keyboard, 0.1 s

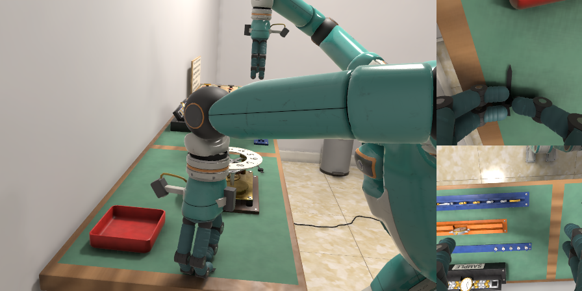R 124 143 1235, 0 100 0, -8 0 -100, 126, tips 0 -75 146, 12 74 147, -12 74 147. L -6 355 528, -1 100 -3, 34 3 94, 3, tips 0 12 129, 12 -8 131, -12 -9 131. Base. Camera 355, 1 30 96, 100 -5 0

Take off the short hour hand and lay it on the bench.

L> x2 index 0 -2 1 middle 0 -2 2
